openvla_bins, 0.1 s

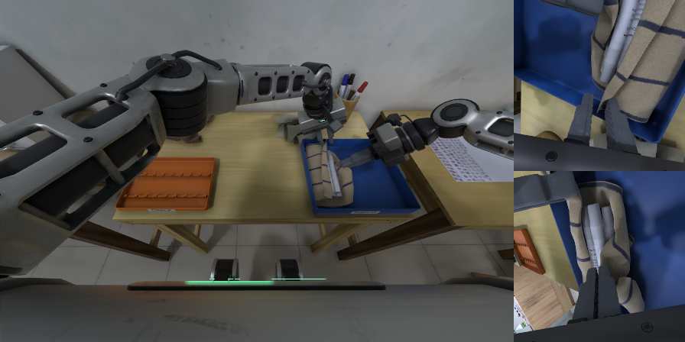R 245 -20 466, -69 40 60, 72 39 58, 2. L 213 -95 527, 44 50 74, -90 24 37, 16. Base. Head 0 56. Camera 441, 0 -56 -83

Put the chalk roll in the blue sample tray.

128 128 128 128 128 128 7 129 128 128 128 128 128 41 128 128 128 128 128
